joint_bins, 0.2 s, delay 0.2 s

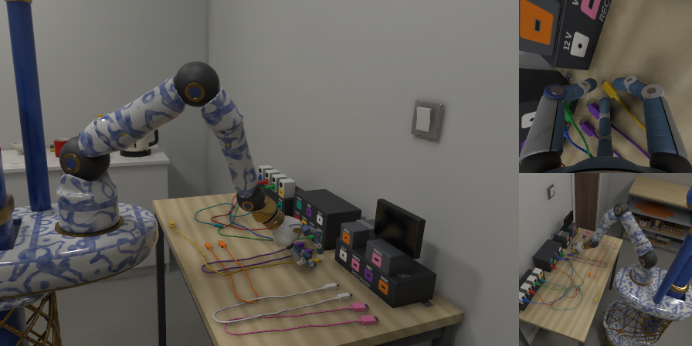R joints 37 50 23 116 13 -29 149, 618 -155 20, 69 -15 -70, -69 14 -71, 29, tips 0 -23 146, 20 10 146, -20 10 146. Torso joints 513. Base. Camera 59 -1050 547, 38 88 -27, 92 -39 4

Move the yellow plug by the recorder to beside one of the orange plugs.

127 130 127 128 129 125 128 52 128 131 128 126 127 129 130 126 128 128 128 128 128
